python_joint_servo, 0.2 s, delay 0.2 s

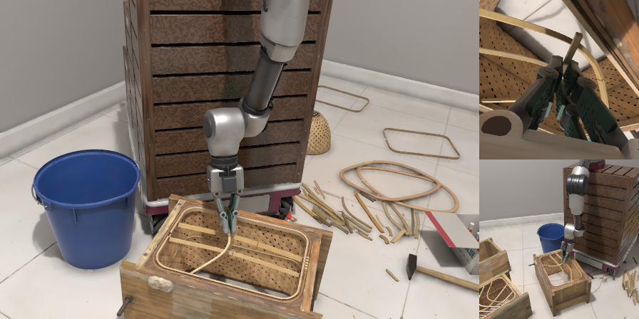R joints -14 113 87 7 -40 10, 628 -82 258, 35 2 -93, 4 100 3, 5. Camera 1396 -348 945, -80 29 -52, 30 95 8
arm.servo_j([-0.242, 1.972, 1.520, 0.122, -0.702, 0.180])
arm.gripper.move(0.005)

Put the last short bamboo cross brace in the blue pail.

arm.servo_j([-0.231, 1.904, 1.585, 0.113, -0.608, 0.358])
arm.gripper.move(0.000)
